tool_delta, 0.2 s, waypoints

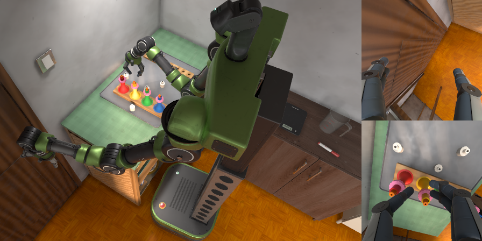R -164 1151 1053, 0 100 0, 100 0 -7, 31, tips 0 -25 146, 12 23 147, -12 23 147. L -551 1180 498, -47 88 9, 86 48 -17, 126, tips 0 75 145, 12 -74 147, -12 -74 147. Base. Camera 1325, 8 84 54, 100 -9 0

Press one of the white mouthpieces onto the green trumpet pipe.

R509546540499500501501t500500500i500500500m500500500 L500500500500500500500 B500500500
